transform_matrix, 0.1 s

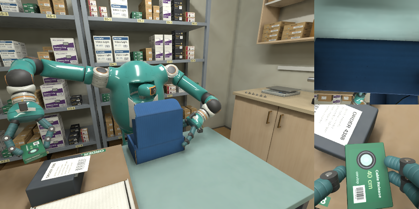R 497 -467 134, 50 11 -86, 35 -93 8, 49, tips 0 -34 145, 12 31 146, -12 34 147. L 468 56 38, 0 -87 -50, 100 -1 0, 126, tips 0 75 145, 12 -75 146, -12 -76 145. Base. Camera 1022 -242 392, -89 33 -30, 36 93 -3
right matrix: 0.791 0.347 0.503 0.497 0.339 -0.934 0.112 -0.467 0.509 0.082 -0.857 0.134; gripper: 0.049; thumb: 0.000 -0.034 0.145; index: 0.012 0.031 0.146; middle: -0.012 0.034 0.147
left matrix: 0.005 1.000 -0.004 0.468 0.499 -0.006 -0.866 0.056 -0.866 0.002 -0.499 0.038; gripper: 0.126; thumb: 0.000 0.075 0.145; index: 0.012 -0.075 0.146; middle: -0.012 -0.076 0.145
base: 0.000 0.000 0.000

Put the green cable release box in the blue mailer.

right matrix: 0.808 0.298 0.508 0.485 0.297 -0.951 0.086 -0.416 0.509 0.082 -0.857 0.136; gripper: 0.034; thumb: 0.000 -0.029 0.144; index: 0.012 0.029 0.146; middle: -0.012 0.027 0.146
left matrix: 0.005 1.000 -0.004 0.468 0.500 -0.006 -0.866 0.055 -0.866 0.002 -0.500 0.038; gripper: 0.119; thumb: 0.000 0.062 0.149; index: 0.012 -0.062 0.151; middle: -0.012 -0.065 0.149
